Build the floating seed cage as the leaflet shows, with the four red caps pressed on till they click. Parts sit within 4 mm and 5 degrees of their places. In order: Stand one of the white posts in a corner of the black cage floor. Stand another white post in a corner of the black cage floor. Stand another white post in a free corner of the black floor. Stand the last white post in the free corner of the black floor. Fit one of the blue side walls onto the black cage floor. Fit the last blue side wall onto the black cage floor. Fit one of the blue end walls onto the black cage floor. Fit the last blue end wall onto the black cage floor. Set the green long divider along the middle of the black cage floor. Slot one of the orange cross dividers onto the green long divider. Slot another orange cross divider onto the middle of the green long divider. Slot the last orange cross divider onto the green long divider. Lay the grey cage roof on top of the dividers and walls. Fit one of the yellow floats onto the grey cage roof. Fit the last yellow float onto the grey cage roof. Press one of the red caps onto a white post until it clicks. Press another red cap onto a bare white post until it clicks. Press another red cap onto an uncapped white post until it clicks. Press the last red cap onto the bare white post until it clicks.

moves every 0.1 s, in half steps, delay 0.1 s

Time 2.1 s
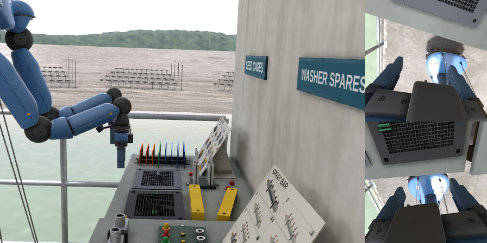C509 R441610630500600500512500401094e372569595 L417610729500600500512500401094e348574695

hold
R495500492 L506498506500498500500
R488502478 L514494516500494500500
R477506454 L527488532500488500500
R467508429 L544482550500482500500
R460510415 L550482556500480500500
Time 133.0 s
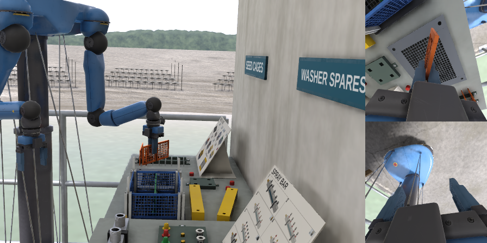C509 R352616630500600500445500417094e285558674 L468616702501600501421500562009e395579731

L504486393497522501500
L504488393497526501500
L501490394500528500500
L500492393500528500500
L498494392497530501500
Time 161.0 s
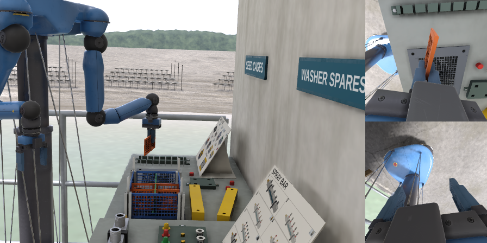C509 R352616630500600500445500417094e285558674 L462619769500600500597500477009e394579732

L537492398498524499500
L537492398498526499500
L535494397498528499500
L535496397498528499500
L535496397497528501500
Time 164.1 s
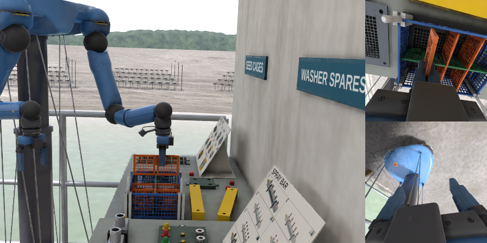C509 R352616630500600500445500417094e285558674 L481616652500600500505500400009e423570705

L500510500
L498510499
L498510499
L500510500
L500506500
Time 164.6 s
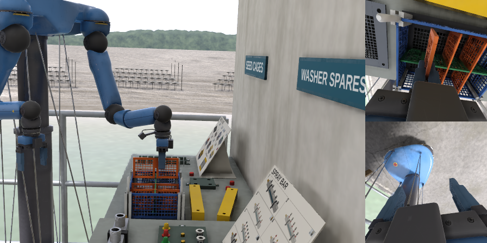C509 R352616630500600500445500417094e285558674 L481619652500600500505500400009e422571706

L500502500
hold
hold
L500514500
L500532500
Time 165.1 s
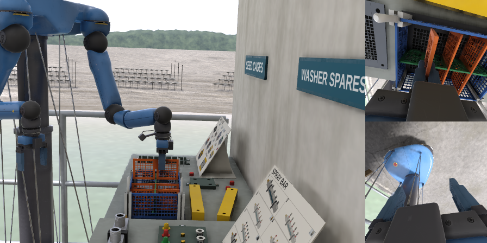C509 R352616630500600500445500417094e285558674 L481620652500600500505500400009e422571706

L500554500
L500570500
L500570500
L500560500
L500540500
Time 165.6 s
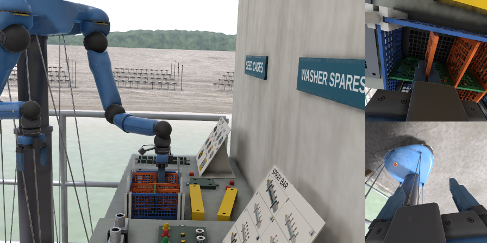C509 R352616630500600500445500417094e285558674 L481637652500600501505501400009e422571706

L500520500
L499506502
hold
hold
hold
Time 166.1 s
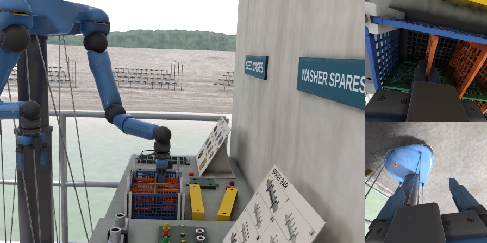C509 R352616630500600500445500417094e285558674 L481641652500600500505500400009e423571706

L500500500500500500514
hold
hold
hold
hold
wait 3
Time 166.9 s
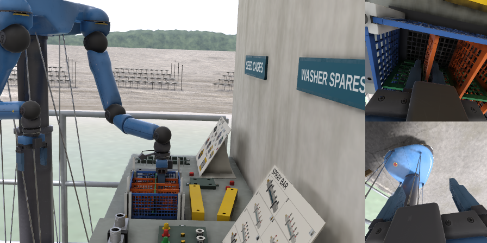C509 R352616630500600500445500417094e285558674 L481641652500600500505500400023e423571706

L500484500
L500468500
L500456500
L500446500500502500500
L500436507500508500500
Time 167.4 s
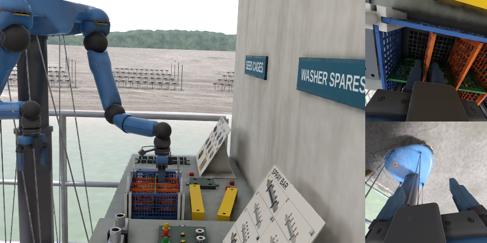C509 R352616630500600500445500417094e285558674 L481635652500600500505500400023e422571706

L499432516500518500500
L497438527500528500500
L497448538502532501500
L496462547502534501500
L494476553502536501514
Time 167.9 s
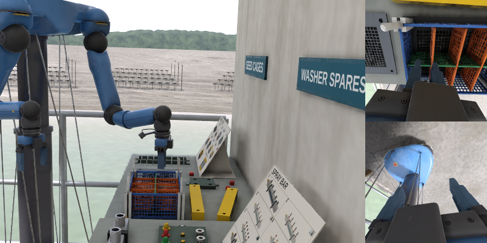C509 R352616630500600500445500417094e285558674 L481618658501600500485500401023e420572709

L494488558500536500500
L495494561500536500500
L492500564502536501500
L494506565502536501500
L494510565500536500500
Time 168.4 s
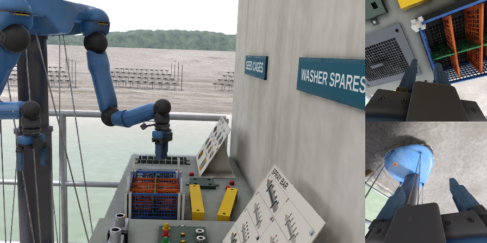C509 R352616630500600500445500417094e285558674 L479615674501600500452500412037e415576718

L491510566500536500500
L491512566500536500500
L492514564502536501500
L492518564503536499500
L493518567501536498500
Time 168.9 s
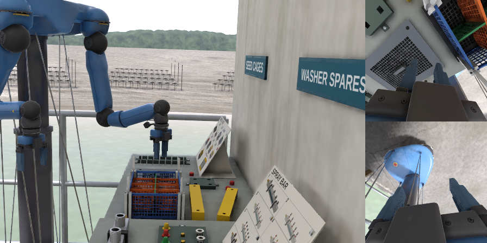C509 R352616630500600500445500417094e285558674 L478618693500600500425500434037e407578725

L493520567500536500500
L491522566500536500500
L491524566500536500500
L491524566503536499500
L491524566503536499500
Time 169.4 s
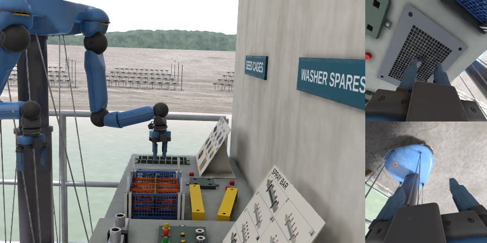C509 R352616630500600500445500417094e285558674 L476624711500600499407500463037e399579730

L492524564500536500500
L495522556500530500500
L495518544503524499500
L496510528503516499500
L498504515500508500500
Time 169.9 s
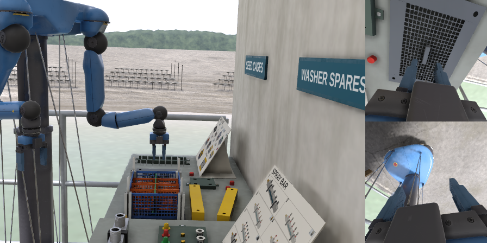C509 R352616630500600500445500417094e285558674 L474630727500600500400500493037e394579732

L500502504500504500500
hold
L500500500
hold
L500502500
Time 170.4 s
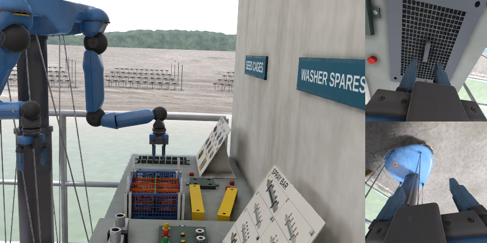C509 R352616630500600500445500417094e285558674 L474631729500600500400500497037e394579732

L500514500
L500534500
L500562500
L500582500
L502580501
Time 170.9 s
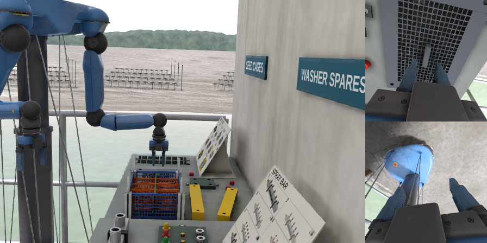C509 R352616630500600500445500417094e285558674 L473642729500600500400500497037e394579732

L502566501
L500542500
L498520499
L498506499
L499502502
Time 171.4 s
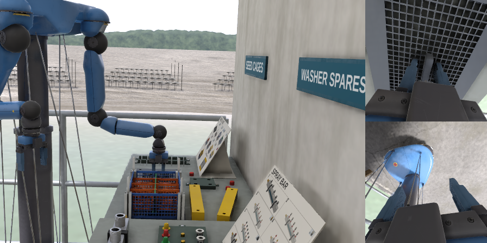C509 R352616630500600500445500417094e285558674 L474655729500600500400500497037e395579732

hold
L500500500
L500500500500500500464
hold
L500498500
hold
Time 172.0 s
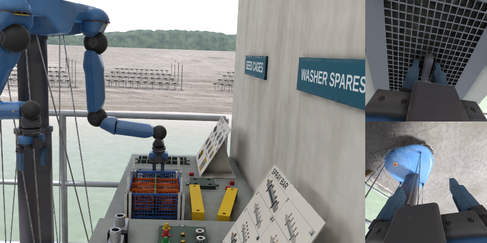C509 R352616630500600500445500417094e285558674 L474655729500600500400500497023e395579732

hold
hold
L500498500
L500486500
L500470500
L500448500
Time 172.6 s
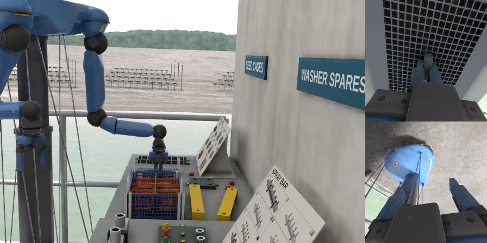C509 R352616630500600500445500417094e285558674 L474653729500600500400500497014e395579732

L498434499
L498442499
L500462500
L502482501
hold
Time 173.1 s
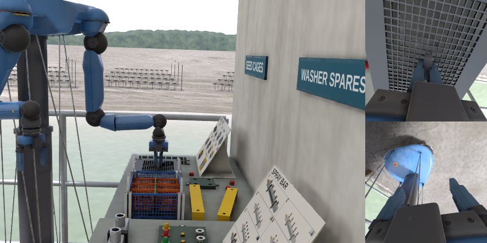C509 R352616630500600500445500417094e285558674 L473640729500600500400500497014e393579732

L501498498
hold
L501494498
L510484499
L523472498
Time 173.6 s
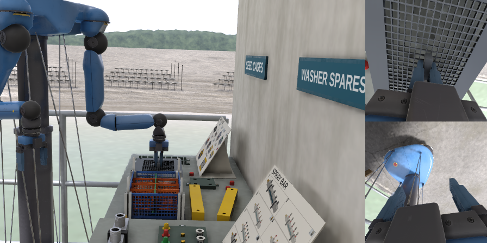C509 R352616630500600500445500417094e285558674 L474639729500600500400500497014e394579732

L540450493500502500500
L558430487500504500500
L567420484
L567420481
L567422474500502500500
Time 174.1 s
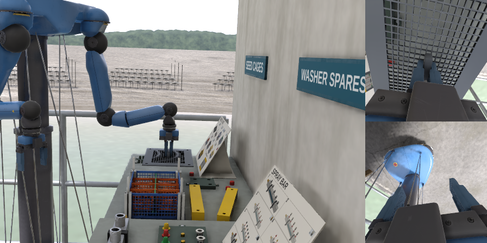C509 R352616630500600500445500417094e285558674 L488623726500600500400500498014e407578731

L566426464
L555440443
L540458423
L514478407
L491490399500498500500
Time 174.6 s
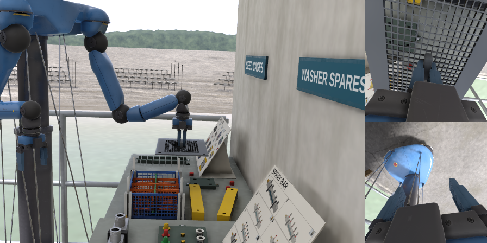C509 R352616630500600500445500417094e285558674 L502607710500600500400500499014e427573726

L476496397
L469498397498498499500
L465498399
L461498401
L461498401499498502500
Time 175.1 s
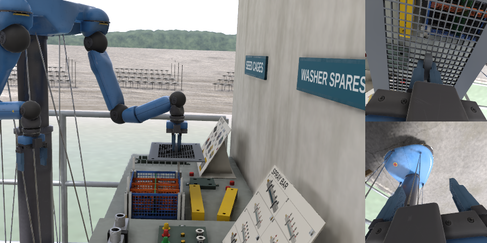C509 R352616630500600500445500417094e285558674 L495607682500600501400501497014e426572717

L461498401
L459498400
L459498400498500499500
L461500401
L462502404
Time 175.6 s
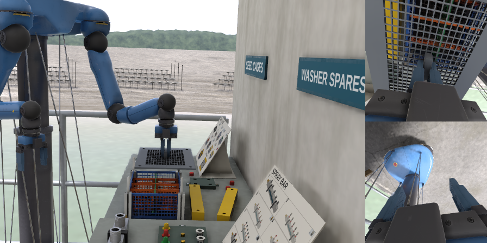C509 R352616630500600500445500417094e285558674 L483607654500600500400500496014e425570706

L467504415
L475504432500498500500
L485502457
L491500480
L496500495
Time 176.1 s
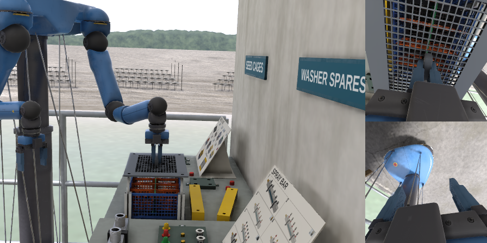C509 R352616630500600500445500417094e285558674 L476609636500600501400500495014e425566695

L498498499
L500496500
hold
hold
L501502503
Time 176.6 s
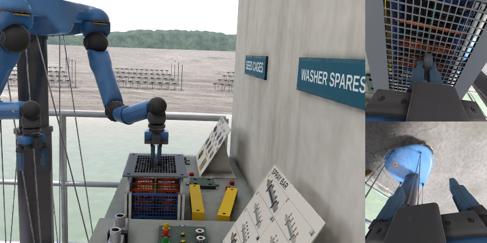C509 R352616630500600500445500417094e285558674 L476609635500600500400500495014e425566695

L501506503502498501500
L501508503
L499506502
L499508502
L499506502
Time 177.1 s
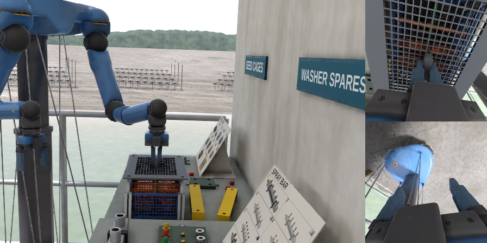C509 R352616630500600500445500417094e285558674 L476611636500600501400500494014e425566695

L500502500
hold
hold
L499500502
L499514502
L500532500
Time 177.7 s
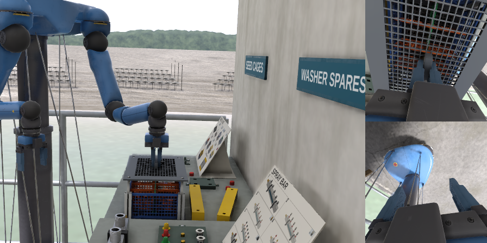C509 R352616630500600500445500417094e285558674 L476612636500600501400500494014e425566695

L500550500
L500558500
L497544501
L497522501
L499506502
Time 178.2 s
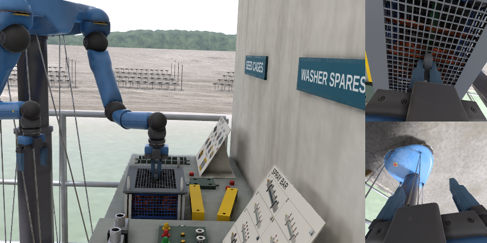C509 R352616630500600500445500417094e285558674 L476625636500600501400500494014e424566696

L499500502
hold
hold
L500500500502500501522
hold
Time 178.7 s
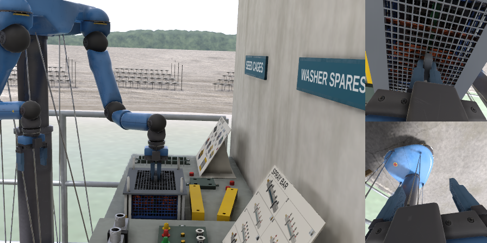C509 R352616630500600500445500417094e285558674 L476626636500600501400500494014e424567696

hold
hold
hold
hold
hold
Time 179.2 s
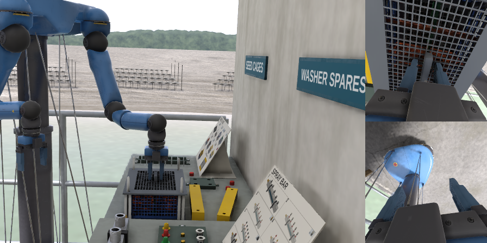C509 R352616630500600500445500417094e285558674 L476626636500600501400500494036e424566696

hold
L500486500
L501472503
L505460508
L512454515500498500500
L531460537500496500500
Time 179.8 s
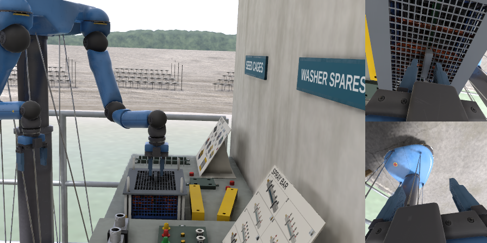C509 R352616630500600500445500417094e285558674 L476620636500600501400500494036e424566696

L549474560500496500525
L557496570500496500500
L560514569498496499500
L551520561498496499500
L539516546500496500500
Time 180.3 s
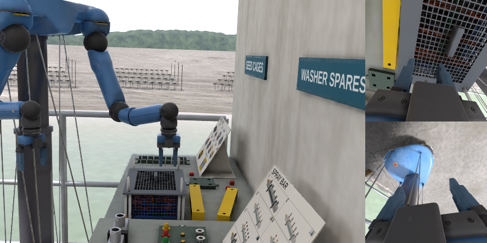C509 R352616630500600500445500417094e285558674 L489616651500600500400500491056e429567702

L524510530500496500500
L514506516
hold
hold
hold
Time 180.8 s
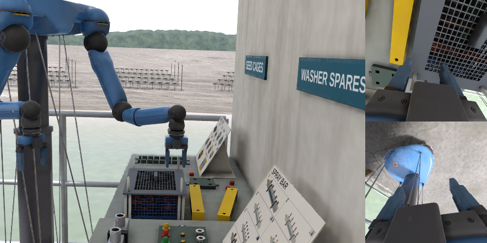C509 R352616630500600500445500417094e285558674 L496619659500600500401500488061e431567705

B502501499
B509505495
B518511489
B525516484
B530519482
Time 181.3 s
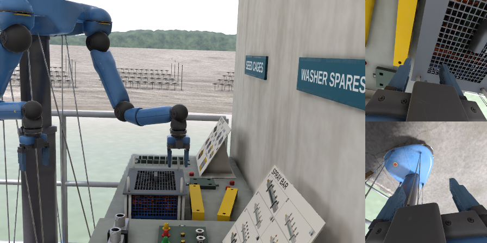C509 R355616630501600500443500418094e289558675 L499618655501600500400501490061e435567704

B533520481
L504502500 B532518481
B526515484
B519511488
B510507493
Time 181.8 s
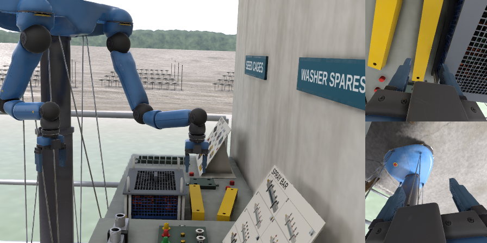C509 R372616628499600500437500422094e307558678 L518620644499600500400499497061e455567696

hold
hold
hold
hold
hold
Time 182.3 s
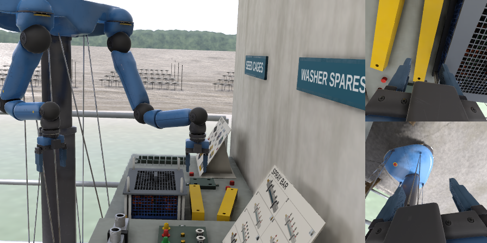C509 R372616628500600500437500422094e310558678 L517618643500600500400500498061e458567695

hold
L503514499 B500500500
L500528500
L500550500
L503570499
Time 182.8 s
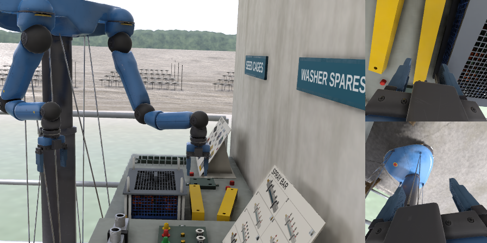C509 R372616628500600500437500422094e310558678 L518623642500600500400500498061e458567695

L507584497
L508590498
L506586499500502500500
L503574499
L501560498
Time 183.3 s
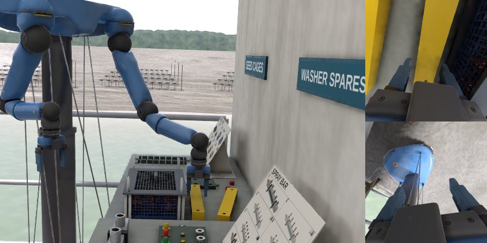C509 R372616628500600500437500422094e310558678 L520647642499600500400499499061e461564692

L498548499
L497532501
L499518502
L503506499
hold
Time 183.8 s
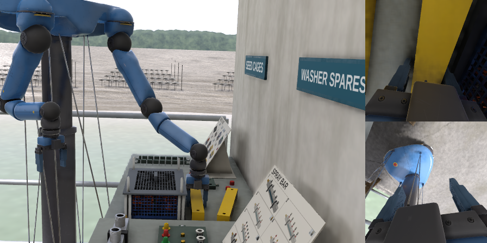C509 R372616628500600500437500422094e310558678 L519656642500600500400500499061e466560688

hold
hold
L497498501500500500482
L497496501
L500486500
L500472500
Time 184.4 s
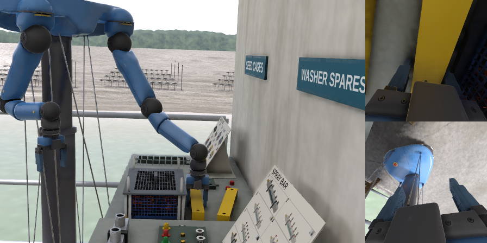C509 R372616628500600500437500422094e310558678 L519656642500600500400500499061e466560688

L500450500
L499436502
L500444500
L500462500
L500482500500500500493
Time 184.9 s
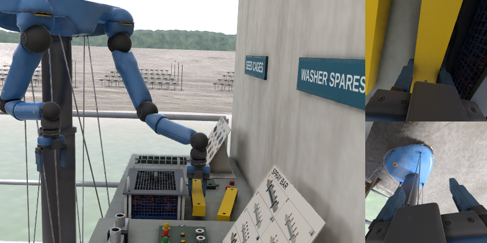C509 R372616628500600500437500422094e310558678 L519644642500600500400500499048e461565693

L500494500500500500504
hold
hold
hold
hold
L507484493
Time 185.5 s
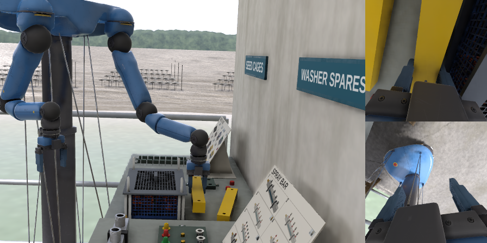C509 R372616628500600500437500422094e310558678 L519641642500600500400500499048e460565693

L514466485500502500500
L519438481500504500500
L517418485500504500500
L500414500
L481428519500498500500
